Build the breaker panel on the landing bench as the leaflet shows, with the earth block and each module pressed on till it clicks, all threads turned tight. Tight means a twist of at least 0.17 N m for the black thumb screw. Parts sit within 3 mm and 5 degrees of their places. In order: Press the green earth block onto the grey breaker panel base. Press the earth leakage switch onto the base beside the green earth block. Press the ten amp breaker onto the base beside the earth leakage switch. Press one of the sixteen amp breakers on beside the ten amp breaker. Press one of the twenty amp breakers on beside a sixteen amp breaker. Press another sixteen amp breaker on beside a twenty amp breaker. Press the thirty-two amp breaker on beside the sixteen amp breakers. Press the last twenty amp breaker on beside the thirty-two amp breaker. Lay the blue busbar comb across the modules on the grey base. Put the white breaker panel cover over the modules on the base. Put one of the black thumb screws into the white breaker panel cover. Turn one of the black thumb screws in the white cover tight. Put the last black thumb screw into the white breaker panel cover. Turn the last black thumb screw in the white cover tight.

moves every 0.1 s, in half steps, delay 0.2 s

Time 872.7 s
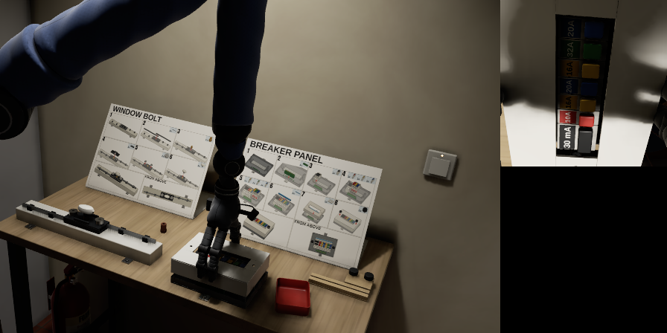C524 R497687533500600499460499408147t500411678i515580679m485580679e493499489

R500500500504500502500
R499502498
R499502498
R497504499
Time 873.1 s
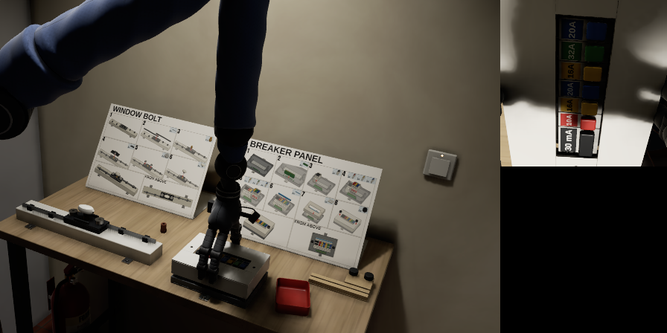C524 R497688533499600501460501408147t500411678i515580679m485580679e494501488

R497504499
R499504498
R499504498
R497506499
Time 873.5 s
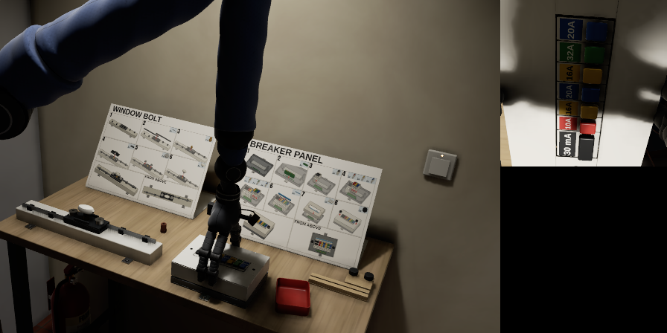C524 R497690533499600501460501408147t500411678i515580679m485580679e495502488

R497504499
R499494498
R499494498
hold
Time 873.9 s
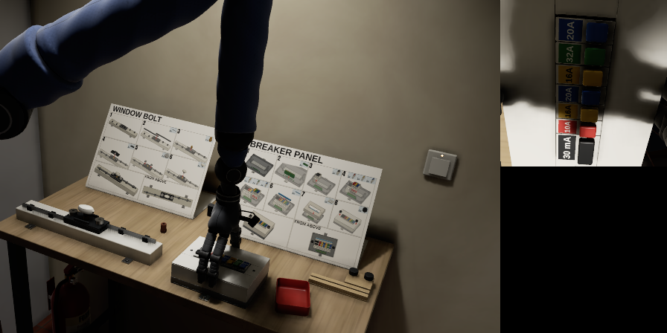C524 R497691533499600501460500408147t500411678i515580679m485580679e496503489

hold
R497496499
hold
R497498499t500507502i500494501m500493501
Rt500501500i500499500m500499500
Rt500499500i500501500m500501500
Ri500503500m500503500
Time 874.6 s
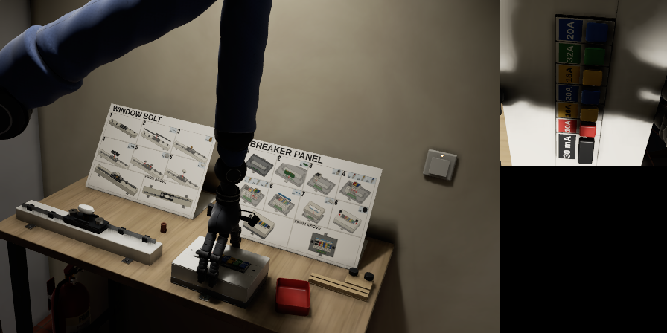C524 R497691533499600501460501408148t500410677i515581679m485581678e495503489

Ri500504501m500504501
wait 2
Rt500501501
Rt500502501i500499500m500499500
hold
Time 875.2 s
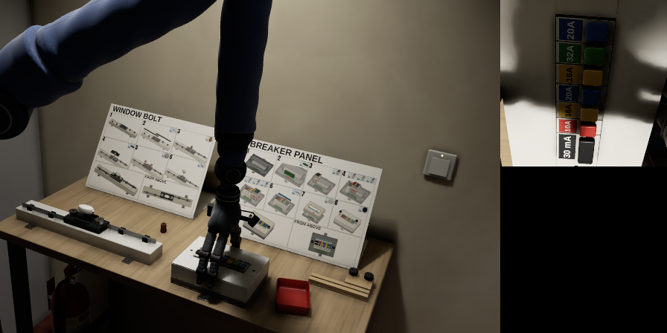C524 R497691533499600501460501408152t500409677i515585679m485585679e495503488

R499494498
R499488498
R497482499
R496474498
R498472497t500499499i500505499m500505499
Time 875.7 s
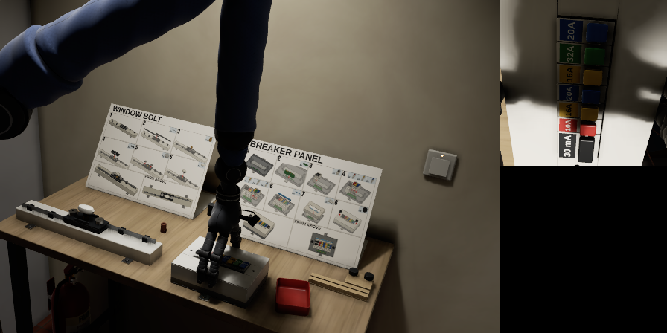C524 R497689533499600501460501408151t500411678i515584679m485584679e494501488

R499482498t500498499
Ri500505499m500505499
hold
Rt500499500
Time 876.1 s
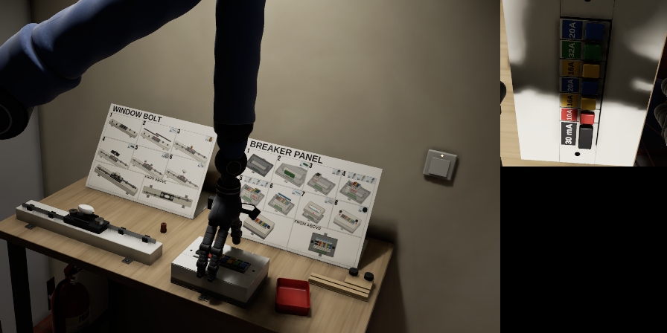C524 R497685533499600502460501408152t500410677i515588679m485588678e492498487

hold
Rt500503499i500497500m500496500
R497492499t500512499i500488500m500488500
R499486498i500488500m500488500
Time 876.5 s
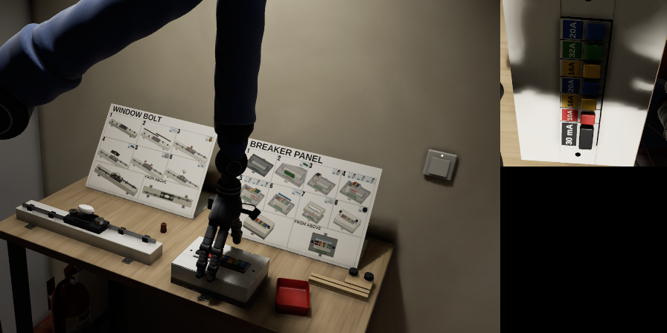C524 R497686533499600501460501408152t500409677i515590678m485589678e492498487

R501476494t500510500i500489500m500489500
R506466491500502500500t500507500i500489500m500489500
R514446485499504498500t500507500i500489500m500489500
R524428479497504499500t500506500i500489500m500489500
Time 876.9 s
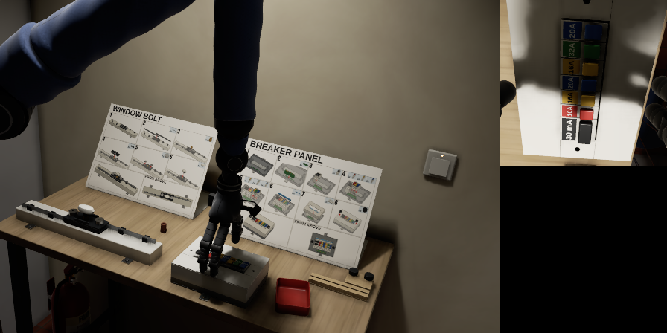C524 R498681532499600501460501408128t500423677i515574679m485574678e489494485

R548414477498506501500t500507500i500489500m500489500
R569414480498510501500t500507500i500489500m500489500
R593456495498512501500t500508500i500489500m500489500
R614504515498514501500t500508500i500489500m500488500
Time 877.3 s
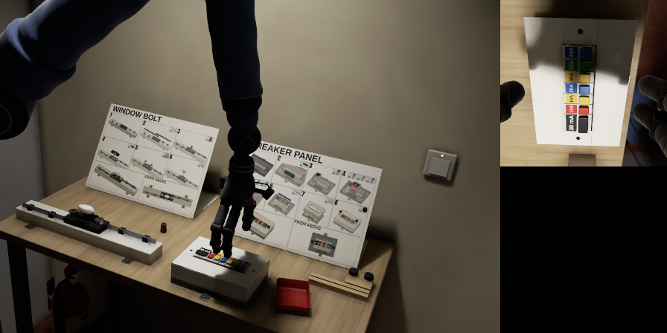C524 R505667528499600500456500410109t500430677i515562678m485562678e480485480

R626534528498514501500t500509500i500489500m500488500
R622542531499514498500t500509500i500488500m500488500
R620540527501514497500t500509500i500488500m500488500
R619536526501514497500t500509500i500488500m500488500
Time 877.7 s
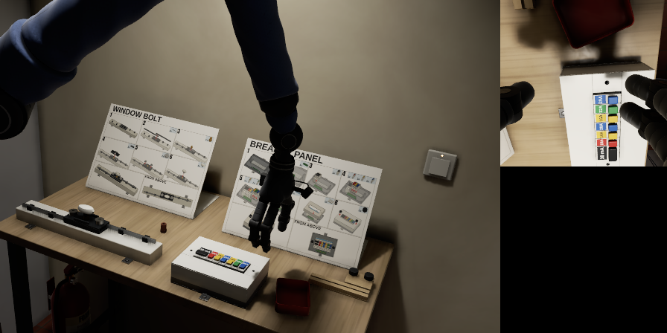C524 R530668532498600499447498415085t500441677i515549678m485547678e484488483

R618536524501514497500t500511500i500488500m500488500
R618538524501514494500t500512500i500487500m500487500
R617538527501512494500t500512500i500487500m500489500
R613538525501512497500t500512500i500494500m500494500
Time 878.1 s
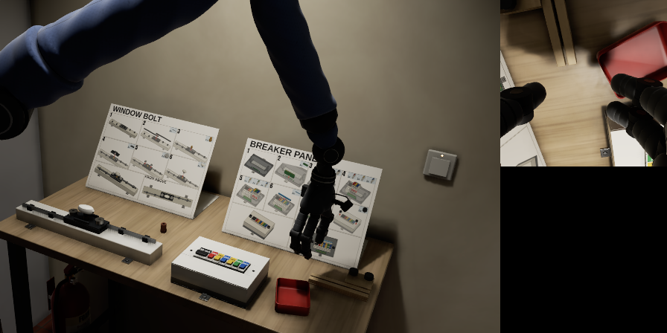C524 R560677538498600500438499422054t500455677i515532679m485531678e498507492

R591532520501510497500t500512500i500495500m500496500
R568524514499508496500t500513500
R542514508t500503499i500496499m500496499
R518506502501502497500t500503500i500499500m500499500
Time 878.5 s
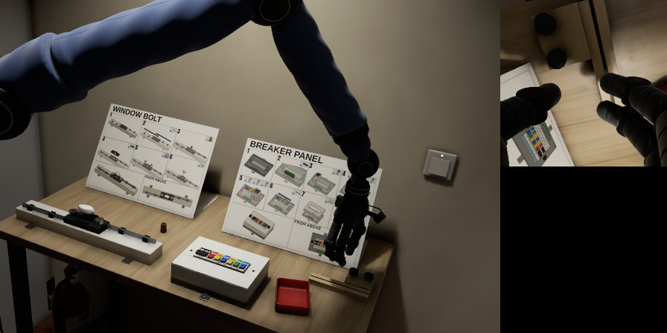C524 R579684543498600500432499426034t500468677i515525679m485524678e505518498

R507500500t500503500
Ri500501500m500501500
hold
hold
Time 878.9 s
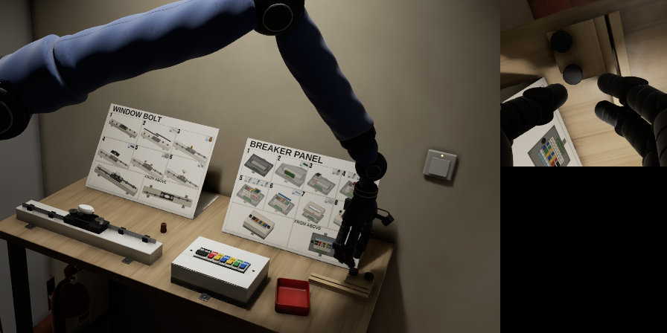C524 R583686543500600500431499427027t500473677i515523678m485523678e507523500

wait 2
R498496501500502500500
R501496502
R507510503502502499500
R514524503502502499500
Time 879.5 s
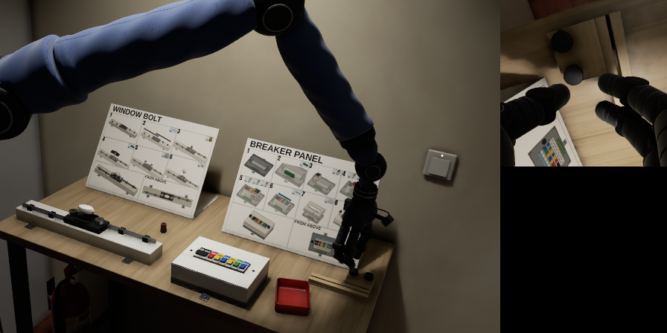C524 R584686544500600500431500428026t500475677i515523678m485523678e507523500

R518532502500502500500
R516534502499502498500
R507528500
R502518499
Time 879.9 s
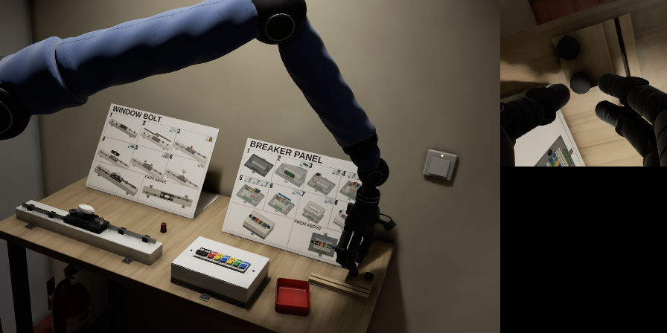C524 R586691544500600500430500429026t500475677i515523678m485523678e509528502

R499508498
R498504497
hold
R499498498
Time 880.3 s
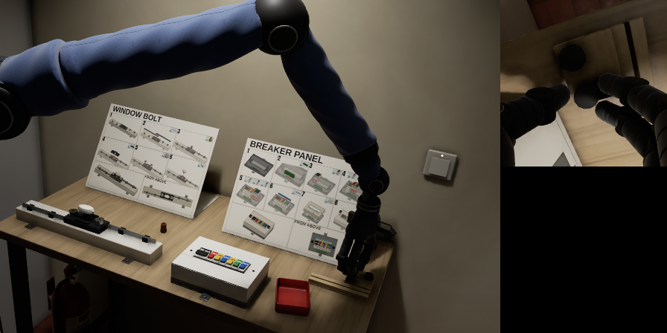C524 R588696545500600500430500429026t500475677i515523678m485523678e511532503

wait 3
R497500499
R497502499
R499496498
R499496498
hold
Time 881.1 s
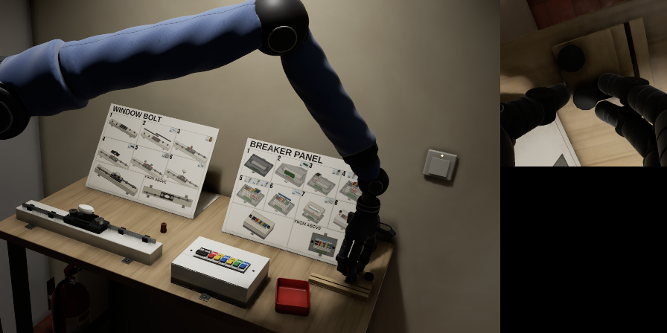C524 R588696545501600499430500429026t500475677i515523678m485523678e511533503

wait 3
Rt500505500i500496500m500496500
Ri500495500
Rt500505500m500496500
Rt500505500i500495500m500495500
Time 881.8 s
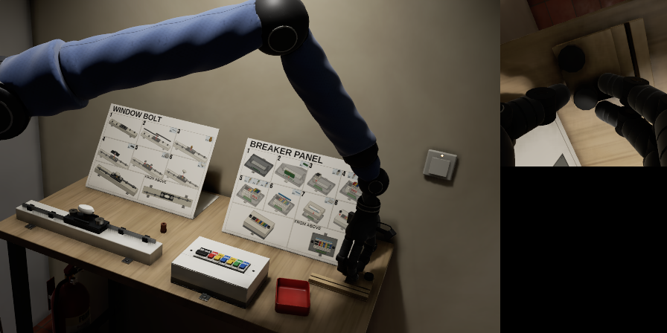C524 R588696545501600500430500429022t500477677i515522678m485522678e511533503

Rt500501500i500495500m500501500
Rt500503498i500499499m500498499
Rt500505497i500498498m500496498
Rt500505498i500500499
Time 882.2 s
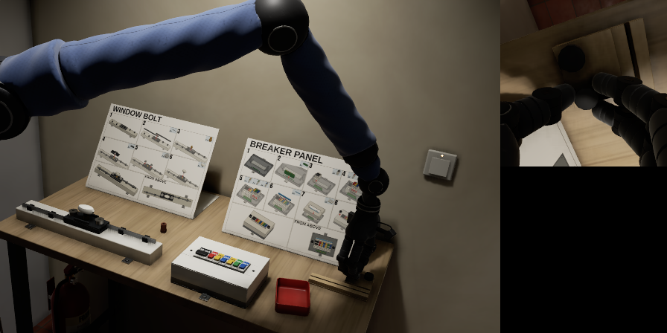C524 R588696545501600500430500429016t500480677i515516678m485520678e511533503

Rt500503499i500499500m500496499
hold
hold
R497494499
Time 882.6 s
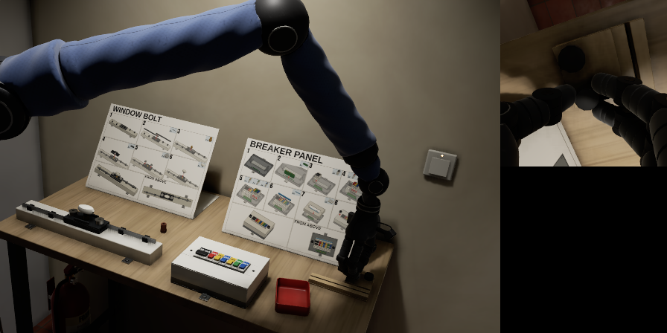C524 R588696545501600500430500429015t500481676i515517677m485520678e511533503

R497490499
R499482498t500503499
R498474497m500495498
R493464497
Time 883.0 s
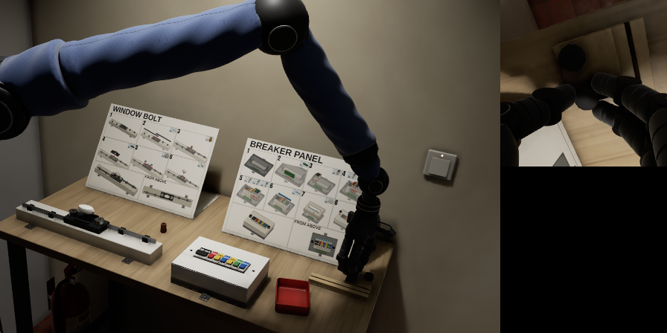C524 R588696545501600500430500429015t500481676i515517678m485520678e511532503

R484458498i500498499
R458458499501502502500t500504499
R428462501501504502500
R405466502500506500500
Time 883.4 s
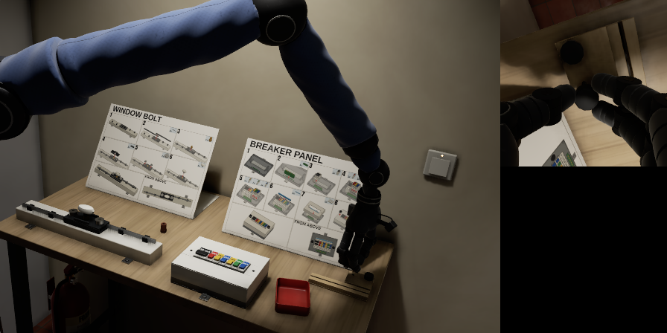C524 R586688545501600500429501429014t500481676i515516677m485520678e508524500

R389470500500506500500m500495499
R377474501499506503500
R371476503499506503500
R369476502499508503500t500505499
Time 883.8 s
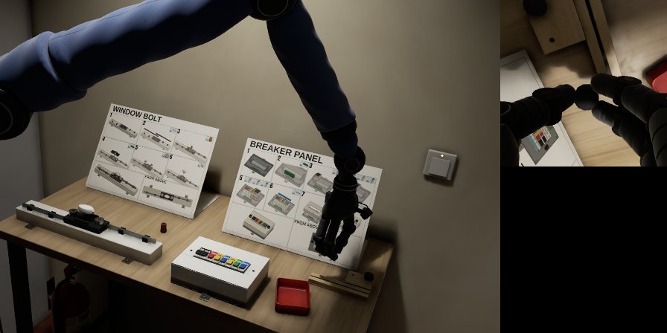C524 R565682545501600500427501432014t500481676i515516677m485520678e501511494

R367474500499508503500
R366476499501506502500
R367478500501506502500e484478472
R365480500501508504500t500505498m500494498
